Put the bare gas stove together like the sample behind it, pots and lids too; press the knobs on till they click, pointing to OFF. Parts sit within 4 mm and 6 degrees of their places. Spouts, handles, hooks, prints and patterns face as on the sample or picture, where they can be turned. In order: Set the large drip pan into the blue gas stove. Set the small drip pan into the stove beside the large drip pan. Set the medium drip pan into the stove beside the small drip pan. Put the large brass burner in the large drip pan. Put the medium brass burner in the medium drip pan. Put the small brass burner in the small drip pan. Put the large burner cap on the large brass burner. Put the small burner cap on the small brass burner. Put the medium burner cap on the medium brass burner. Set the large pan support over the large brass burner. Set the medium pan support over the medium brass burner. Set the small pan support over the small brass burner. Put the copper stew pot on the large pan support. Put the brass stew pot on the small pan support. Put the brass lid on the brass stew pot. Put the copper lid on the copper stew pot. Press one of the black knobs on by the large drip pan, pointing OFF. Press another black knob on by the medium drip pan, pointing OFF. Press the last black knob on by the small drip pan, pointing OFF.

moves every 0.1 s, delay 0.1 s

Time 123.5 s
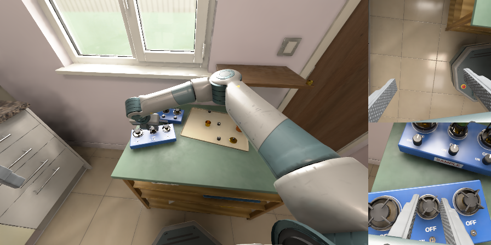C543 R454630375501589545600500496040e535550349 L373585278500600500599500517128e333552212 E490543

hold
hold
hold
R501497498
R501487498
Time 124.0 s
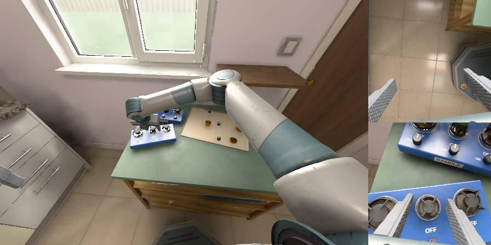C543 R454631375502589545600500496063e535550348 L373585278500600500599500517128e334552212 E490543

R502474499
R504456500
R510443500e512464499
R526443501
R544451503501500500500
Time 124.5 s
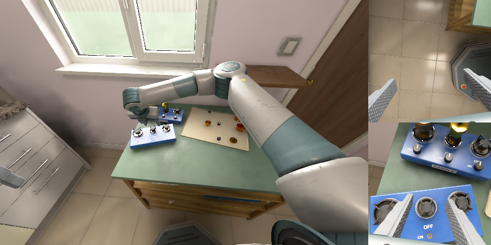C543 R456615375501589546600500496063e539540348 L373584278500600500599500517128e334551212 E490543

R560472504
R570489505502500500500
R575503505e570499501
R577509505502500499500e571503498
R578511505502500499500e572504494
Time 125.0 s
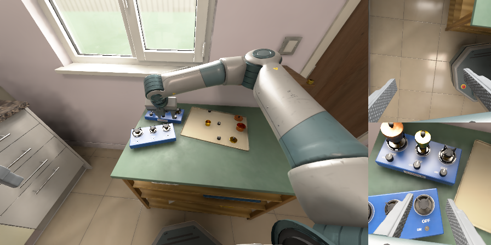C543 R481609377501588548600501497063e564535349 L373584278500600500599500517128e333551212 E490543

R578512505e574505490
R578512505502500500500e573507486
R578512505e572509482
R578512505502500500500e574510477
R578512505e572511473
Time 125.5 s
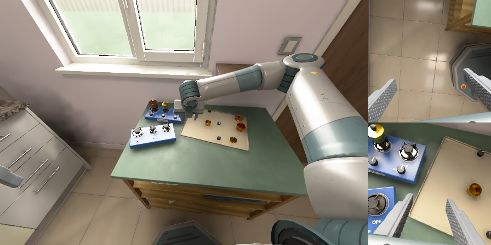C543 R511614380501587550600501497063e593538344 L373584278500600500599500517128e333551212 E490543

R578512504502500499500e571511469
R577512505e570510465
R577513505502500500500e566512461
R577512505502500500500e564512457
R578512505502500500500e562513453
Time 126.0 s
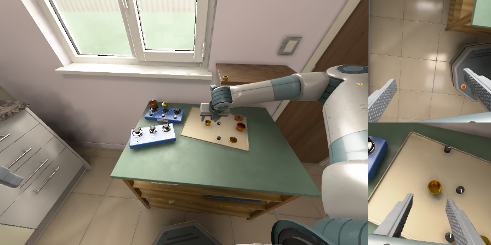C543 R540619383501585552600500497063e620542330 L373584278500600500599500517128e333552212 E490543

R578511505502500500500e558513450
R578512505502500500500e555512447
R578512505502500500500
R577512505502500500500
R574513504502501499500
